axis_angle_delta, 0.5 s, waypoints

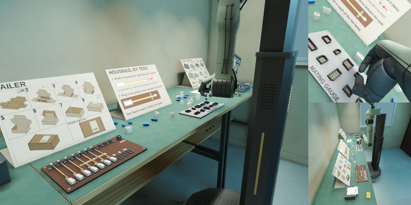R 248 -239 853, 3 0 -100, 97 26 3, 1, tips 22 42 129, 24 71 131, 8 52 89, -13 49 79. Base. Camera -208 944 1157, 57 -78 -26, -81 -59 -2

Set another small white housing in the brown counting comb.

position: -4.3 -13.0 -2.9; rotation: 0.02 0.13 -0.99 12.3; gripper: 0.1; thumb: 0.0 0.0 0.0; index: 0.0 0.0 0.0; middle: 0.0 0.0 0.0; ring: 0.0 0.0 0.0
base: 0.0 0.0 0.0
